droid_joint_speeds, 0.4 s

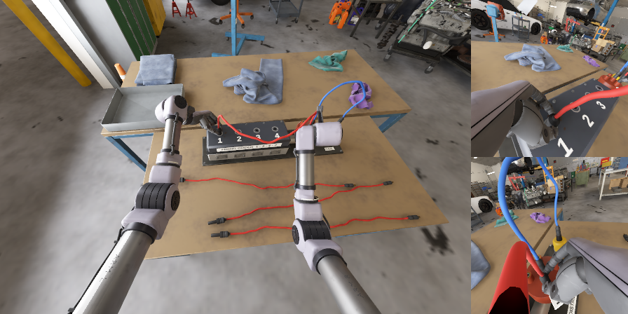R joints 37 1 83 -20 -77 91, 699 -334 164, 63 28 -72, 23 -96 -17, 2, tips 12 34 124, 21 57 125, 5 45 63, -12 43 56, -28 40 51. L joints 58 -2 49 42 -83 8, 700 79 147, -32 -65 -69, -94 29 17, 7, tips 13 -31 124, 22 -61 125, 5 -45 62, -12 -43 55, -28 -40 51. Torso joints 399. Base. Head 0 59. Camera 227 0 697, 51 0 -86, 0 -100 0

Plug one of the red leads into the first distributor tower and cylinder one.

[-0.01, 0.06, 0.30, 0.08, -0.27, -0.10, 0.95, -0.004, -0.018, 0.002, 0.002, 0.019, 0.004, 0.000, 0.000, 0.000, 0.000, 0.000, 0.000, 0.000, 0.000, 0.000, 0.21, 0.09, -0.21, 0.07, -0.05, -0.04, 0.90, -0.002, 0.018, 0.003, 0.002, -0.018, 0.004, 0.000, 0.000, 0.000, 0.000, 0.000, 0.000, 0.000, 0.000, 0.000, 0.000, 0.000, 0.000, 0.000, 0.00, 0.00]
